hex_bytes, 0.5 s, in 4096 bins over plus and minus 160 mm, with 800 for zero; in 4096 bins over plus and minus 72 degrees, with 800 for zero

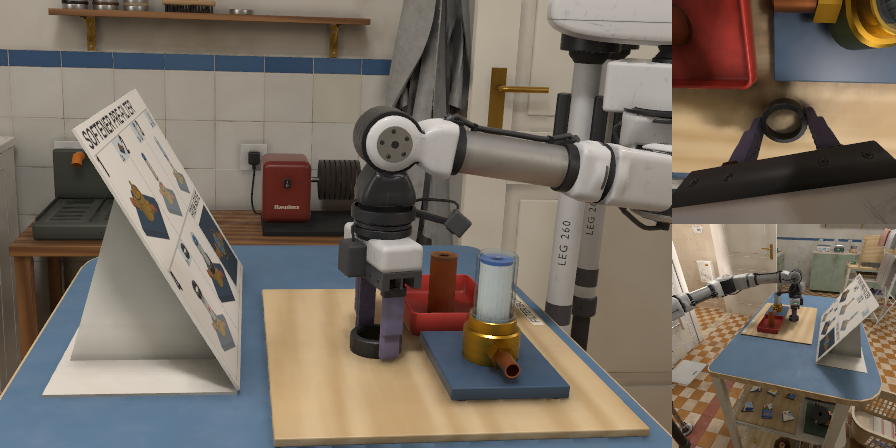R 56 347 867, -1 100 0, 36 1 -93, 57. Base. Camera 371, 1 24 97, 100 -3 0

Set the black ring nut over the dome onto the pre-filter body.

8098066C17FF80079C87E800800800
